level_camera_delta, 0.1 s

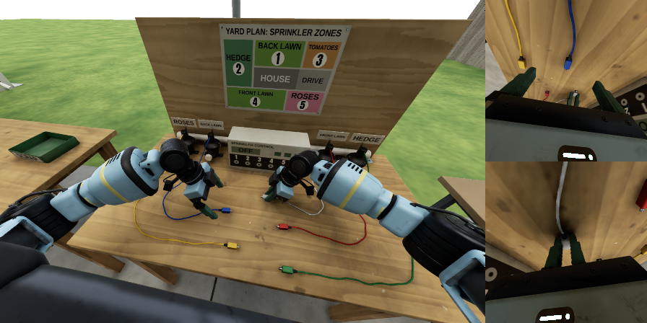R 100 528 359, -40 91 6, -14 0 -99, 15. L -86 461 303, 41 91 -2, 6 0 100, 110. Base. Camera 544, 0 69 72, 100 0 0

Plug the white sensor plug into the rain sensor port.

R501493501501506500485 B500500500
